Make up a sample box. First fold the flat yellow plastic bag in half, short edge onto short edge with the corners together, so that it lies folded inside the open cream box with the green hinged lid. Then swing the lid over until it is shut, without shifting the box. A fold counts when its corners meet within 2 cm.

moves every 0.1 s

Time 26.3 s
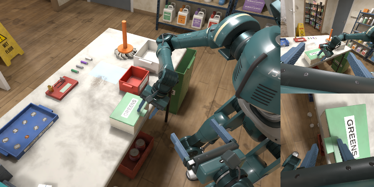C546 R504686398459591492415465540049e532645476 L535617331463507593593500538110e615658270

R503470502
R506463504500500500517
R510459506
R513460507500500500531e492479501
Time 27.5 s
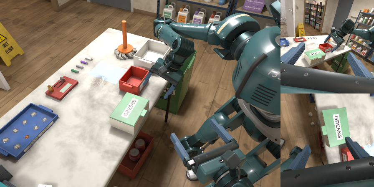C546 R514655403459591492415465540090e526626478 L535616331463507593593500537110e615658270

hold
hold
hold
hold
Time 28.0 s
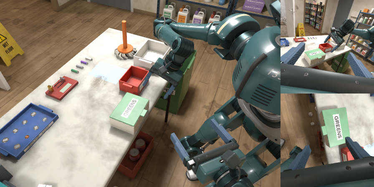C546 R514655403459591492415465540090e526626478 L535617331463507593593500537110e615658270

done
